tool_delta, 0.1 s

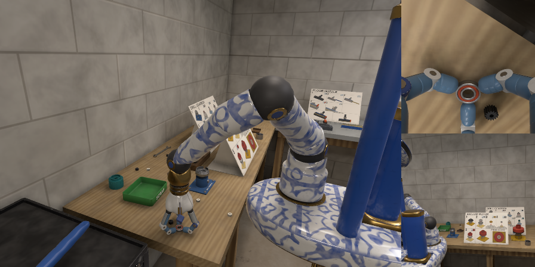R -52 557 636, 0 100 0, -92 0 40, 27, tips 0 -21 133, 19 11 132, -19 11 133. Base. Camera 1416, 1 32 95, 100 -3 0

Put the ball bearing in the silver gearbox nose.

R500500502500500500488t500506495i490494493m510494493
